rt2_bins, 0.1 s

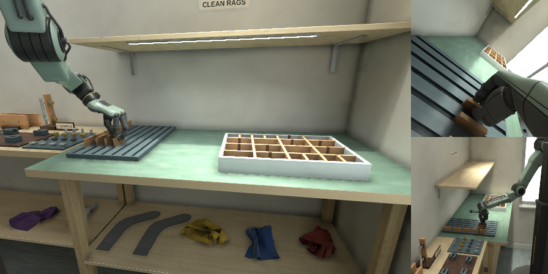R 225 466 54, 8 -5 -100, 86 -51 9, 4, tips 20 43 148, 31 66 150, 8 66 149, -14 46 70. Base. Camera 255 -464 295, 35 89 -28, 93 -37 -2

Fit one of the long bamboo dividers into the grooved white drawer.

0 128 128 133 128 128 128 255 128 128 128 128 128 128 128 128 128 128 128 128 128 128 128
